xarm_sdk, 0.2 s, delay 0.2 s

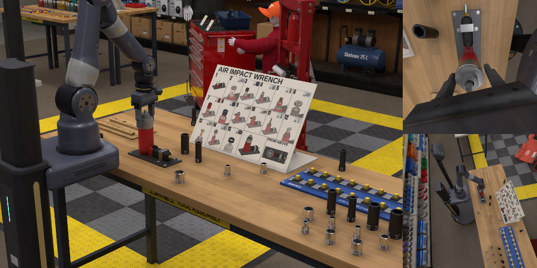R 354 -8 136, -1 0 -100, -97 -24 1, 67. Base. Camera -1050 -1661 833, 68 66 -33, 70 -72 0
arm.set_servo_cartesian([353.7, -8.2, 136.3, 179.6, -0.1, -76.1])
arm.set_gripper_position(519)
base.move(0.0, 0.0, 0.0)

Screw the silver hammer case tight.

arm.set_servo_cartesian([353.9, -7.8, 136.6, 179.8, 0.0, -25.4])
base.move(0.0, 0.1, 0.0)
